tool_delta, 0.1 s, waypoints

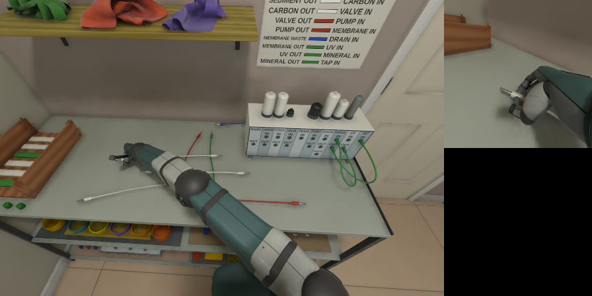R -459 743 588, -50 86 -8, -25 -6 97, 1, tips 18 35 106, 19 56 108, 6 45 62. Base. Head 2 48. Camera 1559, 0 74 67, 100 0 0

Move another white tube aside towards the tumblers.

R501499518499501499499t502514491i504483488m500500499 B500500500 E499500
